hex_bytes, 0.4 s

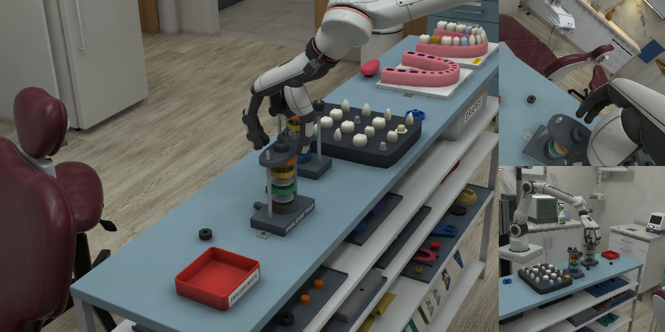R 33 630 1306, 0 100 0, -84 0 54, 69, tips 21 21 176, 34 112 178, 9 112 178, -14 57 94, -30 55 84. Base. Camera 802, -2 46 89, 100 5 0

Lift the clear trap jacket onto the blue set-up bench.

7FE8009B78008008007E5800800800800800800800800800800800800800800800800800800
